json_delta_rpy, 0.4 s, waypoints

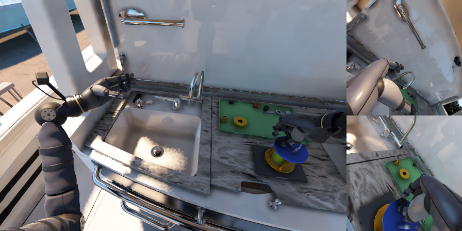R 472 -303 117, 0 0 -100, 91 42 0, 7, tips 11 31 123, 16 60 125, 7 45 62, -11 43 56, -22 42 51. L 519 204 256, 14 -99 7, -99 -13 7, 96, tips 15 12 123, 21 -106 124, 4 -106 125, -13 -107 122, -28 -104 102. Base. Camera 130 10 543, 69 9 -72, 12 -99 0

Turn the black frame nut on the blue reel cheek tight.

{"right": {"position": {"x": -0.8, "y": -1.2, "z": -0.1}, "rotation": {"roll": 0.0, "pitch": 0.0, "yaw": -6.4}, "grip": 0.00, "thumb": {"thumb_x": 15.1, "thumb_y": 34.0, "thumb_z": -16.0}, "index": {"index_x": 5.8, "index_y": -30.2, "index_z": -15.0}, "middle": {"middle_x": 0.0, "middle_y": -0.5, "middle_z": 0.3}, "ring": {"ring_x": 0.2, "ring_y": -0.2, "ring_z": 0.0}, "little": {"little_x": 0.6, "little_y": -0.4, "little_z": 0.1}}, "left": {"position": {"x": -0.1, "y": -0.2, "z": 0.1}}, "base": {"forward": -0.1, "left": 0.0, "turn_left": 0.0}}
